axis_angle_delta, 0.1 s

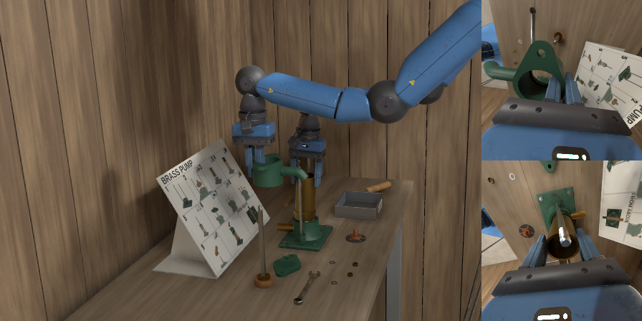R 598 9 962, 8 0 -100, 100 0 8, 58. L 653 255 1060, 0 0 -100, 100 0 0, 11. Base. Camera 141 1584 1497, 37 -89 -27, -93 -37 -6

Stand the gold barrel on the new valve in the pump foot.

right position: -0.4 -0.1 0.1; rotation: -0.25 -0.97 -0.02 0.2; gripper: 4.8
left position: -0.2 0.0 0.4; rotation: 0.04 1.00 0.00 0.5; gripper: 0.0
base: 0.0 0.0 0.0
